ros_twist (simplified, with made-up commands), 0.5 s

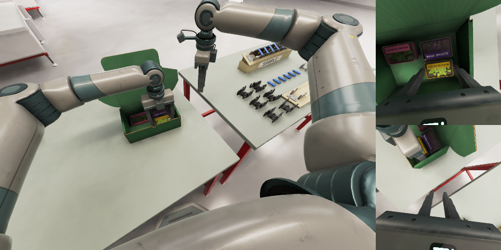R 593 -244 176, 0 0 -100, 85 -53 0, 30. L 577 -42 28, 0 0 -100, 8 -100 0, 94. Base. Camera 128 -25 554, 58 -19 -79, -32 -95 0

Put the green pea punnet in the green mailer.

right_twist: {linear: {x: 0.000, y: 0.000, z: 0.000}, angular: {x: 0.00, y: 0.00, z: 0.00}}
right_gripper: {position: 0.030}
left_twist: {linear: {x: -0.007, y: 0.081, z: 0.155}, angular: {x: 0.00, y: 0.00, z: 0.00}}
left_gripper: {position: 0.098}
cmd_vel: {linear: {x: 0.000, y: 0.000}, angular: {z: 0.000}}
